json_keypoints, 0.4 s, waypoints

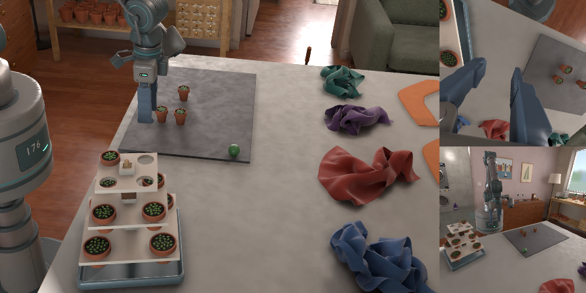R 528 -10 1063, -3 6 -100, -23 97 6, 50. Base. Camera 960 -966 1679, -21 79 -57, 96 29 5
{"arm": {"points": [531.9, -17.1, 1182.8, 536.6, -43.9, 1060.9, 520.3, 23.7, 1065.3]}, "base": [0.0, 0.0, 0.000]}

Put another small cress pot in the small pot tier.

{"arm": {"points": [521.0, 123.6, 1123.5, 528.1, 98.0, 1001.4, 507.6, 164.4, 1006.2]}}
